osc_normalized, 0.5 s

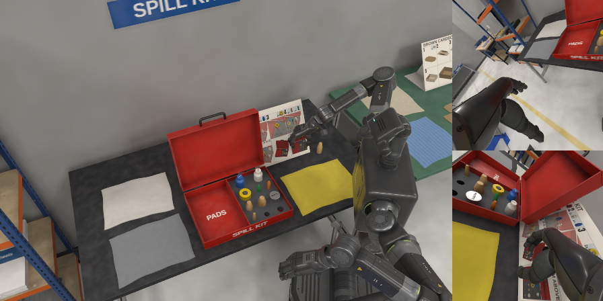R 297 -371 152, 0 0 -100, 99 15 0, 44, tips 15 18 124, 23 77 125, 7 77 125, -10 40 66, -22 39 60. L 268 396 337, 0 0 -100, -100 0 0, 96, tips 15 12 123, 21 -106 124, 4 -106 125, -13 -107 122, -28 -104 102. Base. Camera 341 983 1484, 17 -68 -71, -98 -19 -5

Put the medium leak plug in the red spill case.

[-0.344, -0.370, -0.037, -0.009, -0.007, 0.164, 0.08, 0.000, 0.000, 0.000, 0.000, 0.000, 0.000, 0.000, 0.000, 0.000, 0.000, 0.000, 0.000, 0.000, 0.000, 0.000, 0.002, 0.001, -0.001, 0.000, 0.000, 0.000, -1.00, 0.000, 0.000, 0.000, 0.000, 0.000, 0.000, 0.000, 0.000, 0.000, 0.000, 0.000, 0.000, 0.000, 0.000, 0.000, 0.000, 0.000, 0.000]
